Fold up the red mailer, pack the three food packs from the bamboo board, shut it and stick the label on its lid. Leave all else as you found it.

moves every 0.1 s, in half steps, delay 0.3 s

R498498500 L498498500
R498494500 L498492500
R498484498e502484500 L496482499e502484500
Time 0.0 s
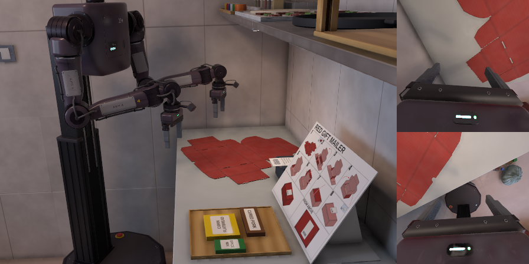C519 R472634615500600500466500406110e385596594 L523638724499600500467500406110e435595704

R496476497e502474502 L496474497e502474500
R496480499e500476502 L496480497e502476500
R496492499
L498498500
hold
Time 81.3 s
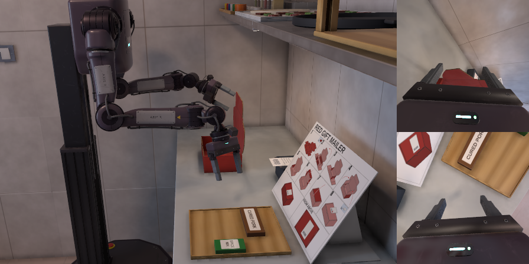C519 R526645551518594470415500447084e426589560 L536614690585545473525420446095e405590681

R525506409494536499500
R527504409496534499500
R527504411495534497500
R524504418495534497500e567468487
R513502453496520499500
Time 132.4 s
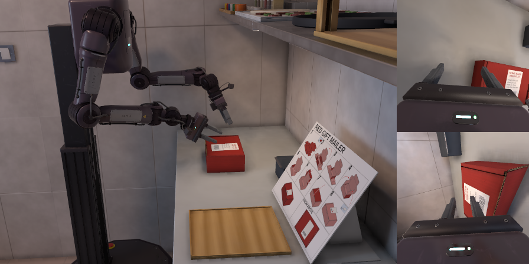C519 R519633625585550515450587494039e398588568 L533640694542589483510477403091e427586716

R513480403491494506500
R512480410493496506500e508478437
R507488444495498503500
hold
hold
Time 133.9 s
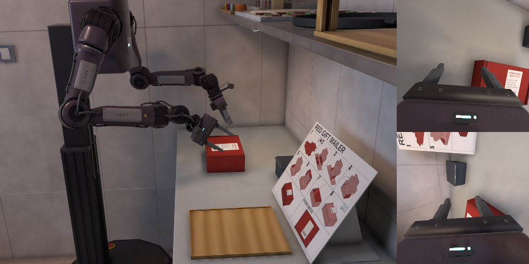C519 R525627593581557515446582482061e398582548 L533640694542589483510477403091e427586716

hold
hold
hold
hold
hold
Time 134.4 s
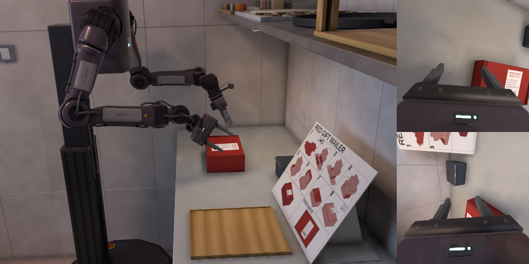C519 R525627593581557514446582482061e398582548 L533640694542589483510477403091e427586716

done
